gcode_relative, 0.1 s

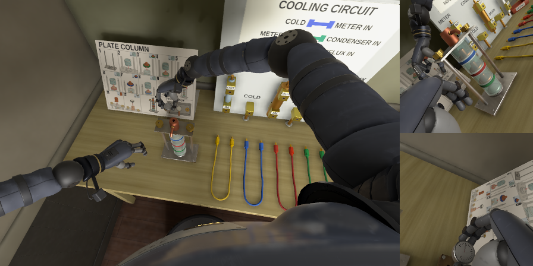R 615 -17 151, -16 12 -98, 58 82 1, 29, tips 14 24 124, 24 68 126, 6 69 125, -10 42 56, -22 42 51. L 429 135 122, 17 -30 -94, -47 81 -34, 43, tips 15 -18 124, 24 -76 125, 7 -75 125, -10 -40 66, -21 -39 60. Base. Head -15 60. Camera 115 -18 753, 49 -13 -86, -27 -96 0

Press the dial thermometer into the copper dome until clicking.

T1 G91 G1 X-4.5 Y0.1 Z17.9 A0.1 B0.1 C4.2 S14.7
T1 M100 (thumb) 0.1 -1.1 0.1
T1 M100 (index) 0.8 0.9 0.1
T1 M100 (middle) 0.2 1.4 0.9
T1 M100 (ring) -0.9 1.2 -0.2
T2 G91 G1 X0.0 Y0.0 Z0.0 A0.0 B0.0 C0.0 S42.7
